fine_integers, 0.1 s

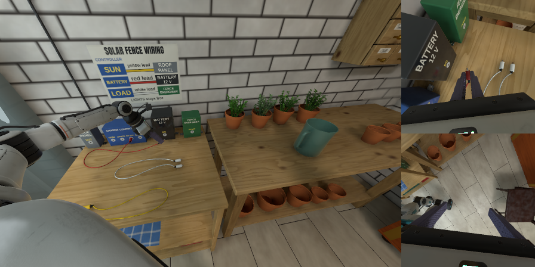R 340 -489 1122, 0 0 -100, 0 -100 0, 128. L 520 515 874, 43 -18 -89, -40 -92 0, 13. Base. Head 30 38. Camera 145 43 1354, 69 39 -61, 50 -87 0
33979,-48893,112201,31408,7,5,12800,52046,51519,87383,28985,-6003,7128,1333,0,0,0,5208,6584

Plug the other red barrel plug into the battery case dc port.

33975,-48889,112203,31410,8,3,12800,52414,51549,87283,29702,-3753,7304,0,7,6,-2,5189,6586
